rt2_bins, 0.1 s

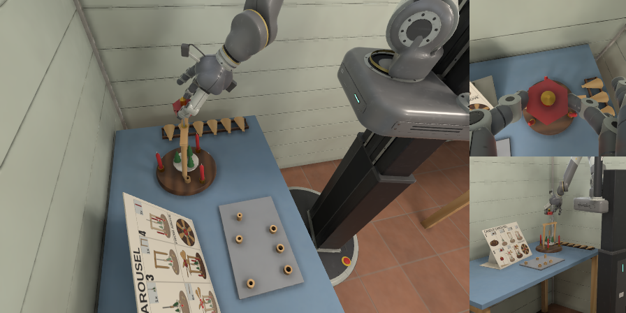R 598 11 338, 63 1 -78, 1 -100 -1, 49, tips 0 -38 175, 30 98 176, 0 35 178, -30 94 176. Base. Camera 473 573 774, -4 -65 -76, -100 -1 6

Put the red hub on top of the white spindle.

0 129 125 119 128 128 128 198 128 128 128 128 128 128 128 128 128 128 128 128 128 128 128
